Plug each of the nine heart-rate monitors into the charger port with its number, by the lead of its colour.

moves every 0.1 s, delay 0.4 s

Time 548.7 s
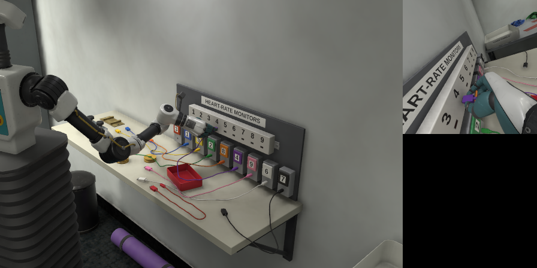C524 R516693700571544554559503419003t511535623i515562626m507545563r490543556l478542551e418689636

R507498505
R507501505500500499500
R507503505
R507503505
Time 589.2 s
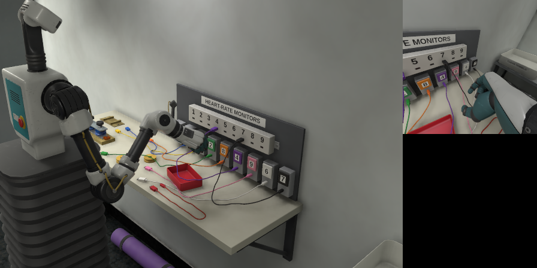C524 R499691641518586547597493477019t515523624i515570625m506544575r490540566l478540559e418704588

R490503497
R496501500498498500500
hold
hold
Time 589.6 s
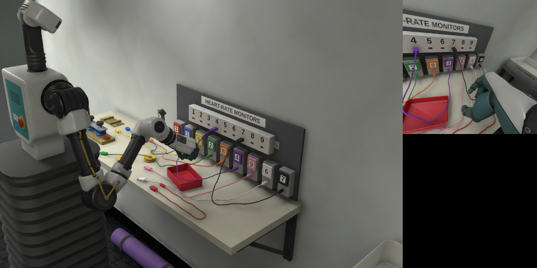C524 R489697636508592539600492498019t515523624i515570625m506544575r490540566l478540559e414703573

hold
hold
hold
R500499501
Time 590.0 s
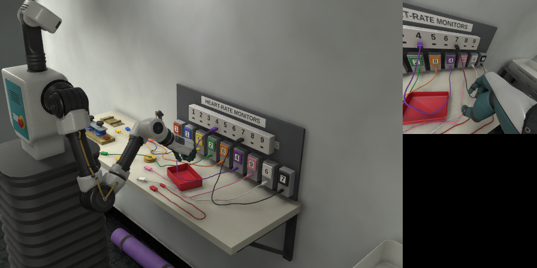C524 R488698635507592537600492501019t515523624i515570625m506544575r490540566l478540559e413703571

R500499502
hold
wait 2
B499501504
B496503515
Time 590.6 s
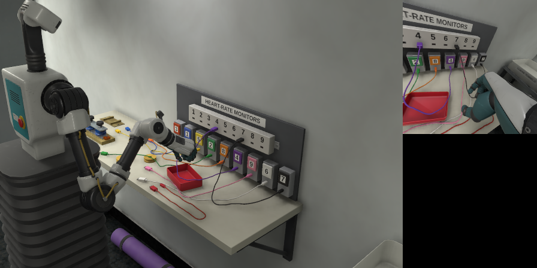C524 R488698635507593537600492501019t515523624i515570625m506544575r490540566l478540559e414703571

B492507531
B488510546
B485512559
Rl501499501 B482514569
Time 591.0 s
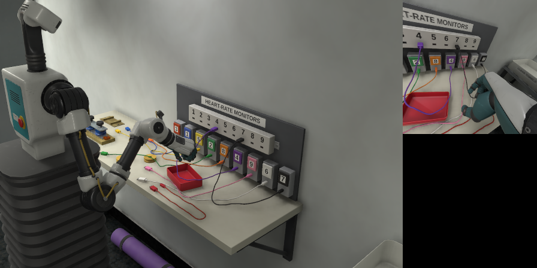C524 R488698636506593537600492502019t515523624i515570625m506544575r490540566l478540559e414703571

B480515574
B480515575
B482514570
B484513563
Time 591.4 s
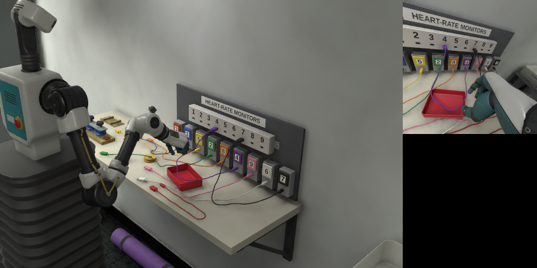C524 R478698654501593538598492515019t515523624i515570625m506544575r490540566l478540559e413703578

B487511552
B490508538
B494504521
hold
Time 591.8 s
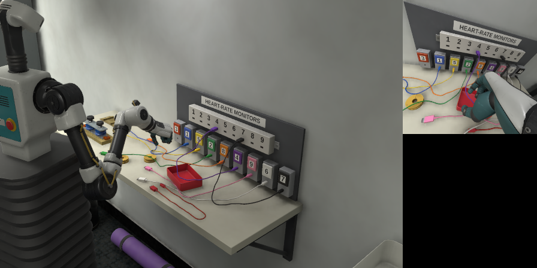C524 R461698673494593538594492533019t515523624i515570625m506544575r490540566l479539560e412703588

hold
hold
hold
hold
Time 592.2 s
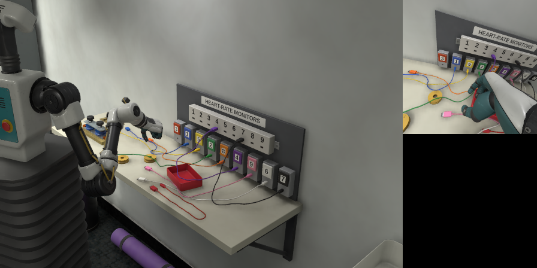C524 R449698684490593537589492544019t515523624i515570625m506544575r490540566l479539560e410703594

hold
hold
hold
hold
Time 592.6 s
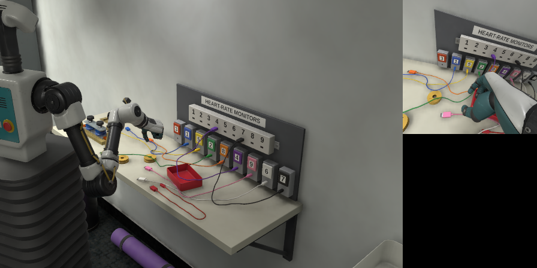C524 R450699684490593537589492544019t515523624i515570625m506544575r490540566l479539560e410703594

R502503506499496499500
R506506511498491498500
R510509516497486497500
R513510517497483496500
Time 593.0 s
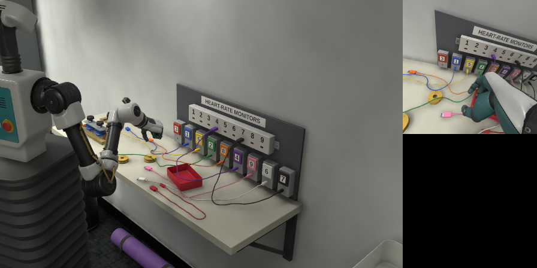C524 R449698684490592537589492544019t515523624i515570625m506544575r490540566l479539560e410703594

R514513519498482497500
R515515521499481500500
R515521524502483504500
R515528525504485508500
